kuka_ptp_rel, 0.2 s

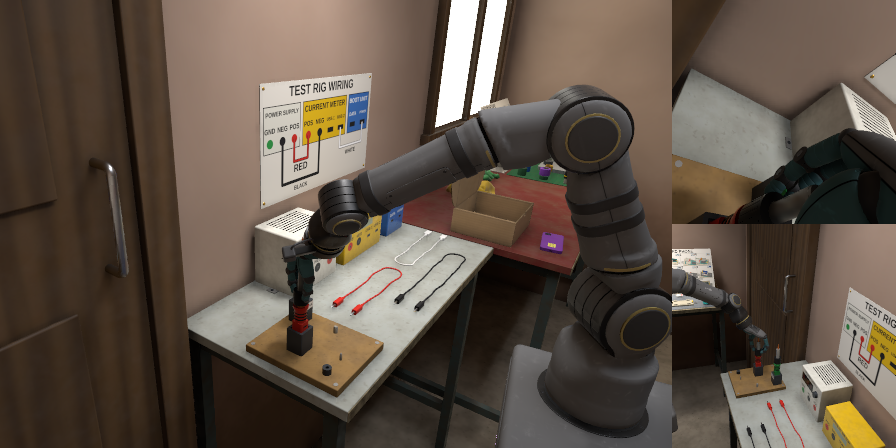R joints -29 17 -16 106 -38 41 80, 530 36 135, 0 1 -100, 76 -64 -1, 20, tips 13 23 104, 20 56 105, 5 56 106. Torso joints 460. Base. Camera 206 676 559, 36 -85 -38, -91 -40 5

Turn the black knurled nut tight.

PTP_REL {A1 -1.72, A2 8.00, A3 -1.52, A4 -11.21, A5 6.01, A6 15.95, A7 13.77}
GRIP(5.4)
